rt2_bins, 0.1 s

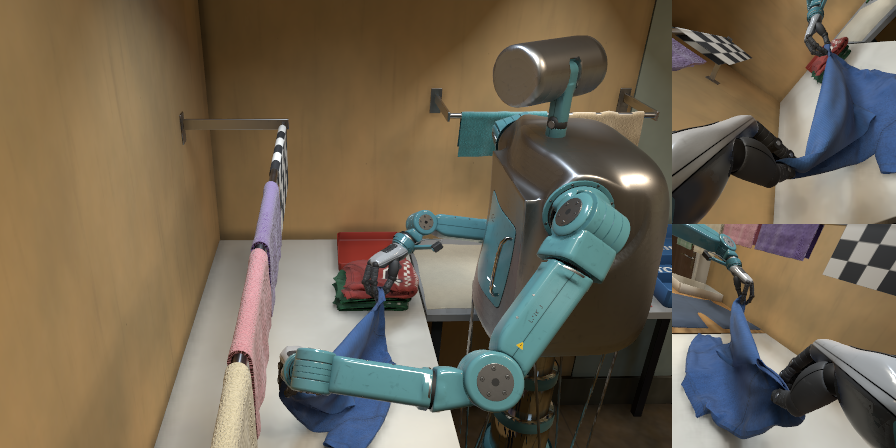R 357 -150 140, 14 42 -90, 88 36 31, 0, tips 15 40 123, 20 55 125, 5 54 123. L 551 239 177, 23 -19 -95, -24 94 -25, 0, tips 13 -42 124, 26 -47 125, 4 -53 126. Base. Camera 453 1142 986, 1 -89 -45, -100 -1 0

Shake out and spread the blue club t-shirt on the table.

0 131 126 125 128 128 128 255 128 128 128 128 128 128 128 128 128 132 125 125 129 126 129 255 128 128 128 128 128 128 128 128 128 128 128 128
